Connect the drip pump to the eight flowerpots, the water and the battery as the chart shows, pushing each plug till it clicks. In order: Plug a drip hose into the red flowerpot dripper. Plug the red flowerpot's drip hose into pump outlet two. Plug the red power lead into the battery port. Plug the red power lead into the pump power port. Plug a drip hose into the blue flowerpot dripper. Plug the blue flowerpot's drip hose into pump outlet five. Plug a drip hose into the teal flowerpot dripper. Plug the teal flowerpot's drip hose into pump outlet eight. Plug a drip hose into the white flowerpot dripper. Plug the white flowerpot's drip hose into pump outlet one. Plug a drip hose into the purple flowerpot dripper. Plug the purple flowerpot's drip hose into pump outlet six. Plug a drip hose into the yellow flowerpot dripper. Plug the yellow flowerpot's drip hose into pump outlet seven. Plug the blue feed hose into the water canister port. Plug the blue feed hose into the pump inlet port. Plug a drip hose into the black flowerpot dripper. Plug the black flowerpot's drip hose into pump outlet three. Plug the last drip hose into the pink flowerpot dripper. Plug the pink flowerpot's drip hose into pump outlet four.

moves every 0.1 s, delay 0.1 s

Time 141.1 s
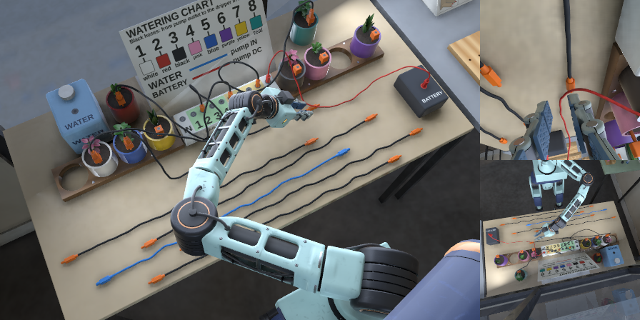C566 R543784411561571535450500587024e476712305

R487521507500505500500
R497518508500503500500
R506514508
R514509509
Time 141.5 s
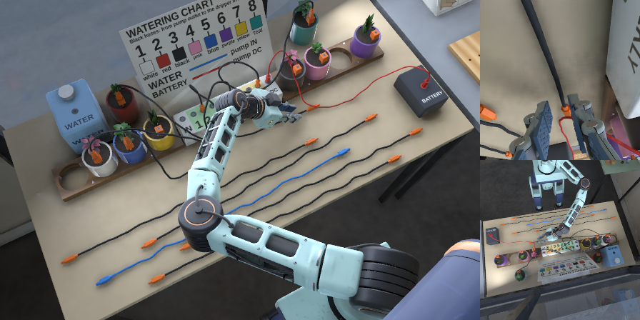C566 R538793414564570530457501590024e479720309

R518505510e506503510
R519502510e506503510
R519501509
R516501507
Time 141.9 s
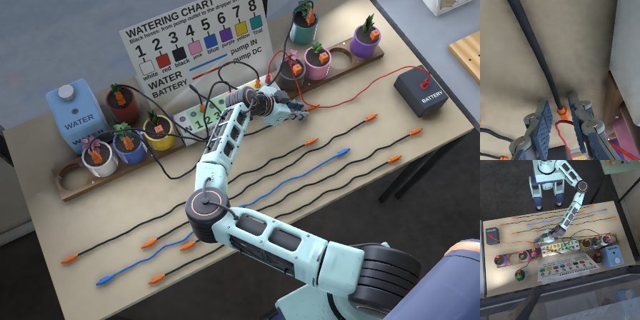C566 R545795418564571530457501590024e482721315

R513502506
R509502503
R505502502
R502502501500500500476
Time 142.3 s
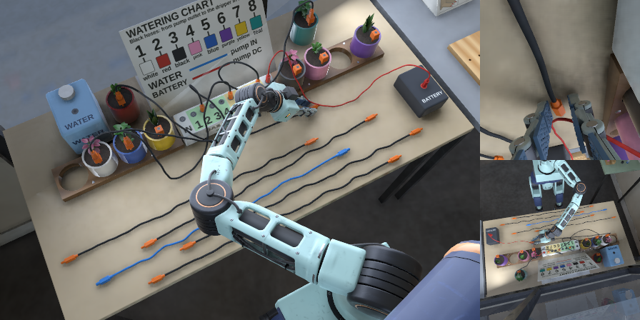C566 R550795421564571530457500590024e484721318

hold
hold
hold
hold
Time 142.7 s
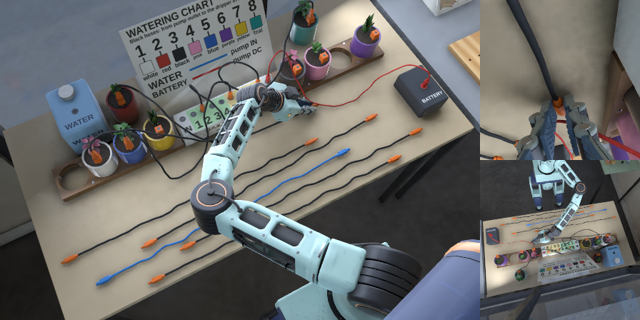C566 R551795421564571531457500590013e484721318

hold
hold
hold
R490498493
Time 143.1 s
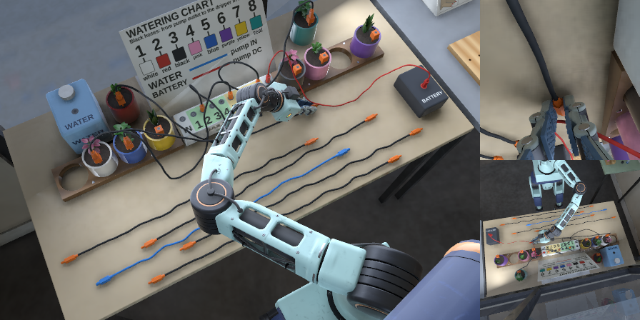C566 R551796421564571530457500590012e484721318

R478494484
R467482475e483493468
R464470468499501501500e481485464
R468458466497507507500e484463478
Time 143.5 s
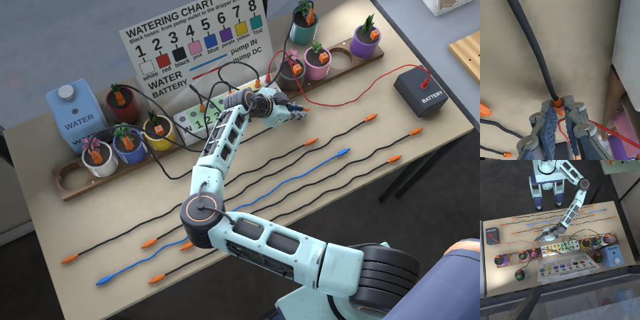C566 R541790413563571531456500590012e479719310

R476453470494514514500e492445499
R478454478492521522500
R476458484491526529500
R473462487494528532500
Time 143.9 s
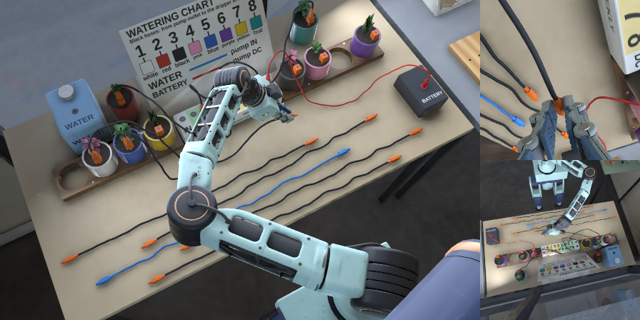C566 R529771401548587512478499598012e475698307

R470464489497529534500e522442523
R468469489501528533500
R465471489505528533500
R462476487509528533500e510454482
